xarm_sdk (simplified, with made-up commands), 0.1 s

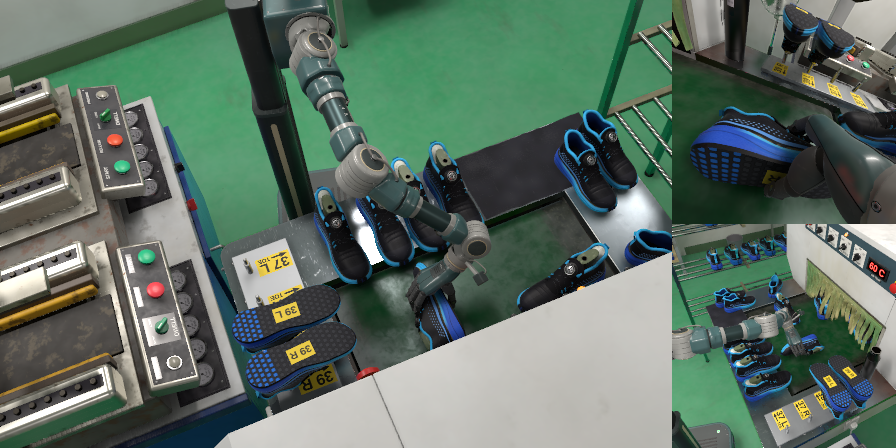R 274 -702 20, -4 -29 -95, -99 -11 7, 72, tips 15 2 126, 20 93 126, 5 85 127, -12 84 121, -28 104 103. Base. Camera 147 -1450 1711, -5 52 -85, 99 -9 -11
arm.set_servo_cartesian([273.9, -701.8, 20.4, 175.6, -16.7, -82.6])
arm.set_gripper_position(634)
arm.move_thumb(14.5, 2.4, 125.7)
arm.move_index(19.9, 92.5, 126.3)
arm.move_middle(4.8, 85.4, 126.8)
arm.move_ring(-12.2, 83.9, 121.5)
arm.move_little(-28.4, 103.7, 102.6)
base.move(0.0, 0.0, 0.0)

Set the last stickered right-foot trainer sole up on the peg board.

arm.set_servo_cartesian([277.7, -700.1, 33.3, 178.1, -16.6, -82.8])
arm.set_gripper_position(500)
arm.move_thumb(12.5, 30.1, 124.6)
arm.move_index(21.7, 80.9, 127.2)
arm.move_middle(4.7, 63.3, 122.2)
arm.move_ring(-12.3, 83.7, 121.5)
arm.move_little(-28.5, 103.7, 103.0)
base.move(0.1, 0.0, 0.1)
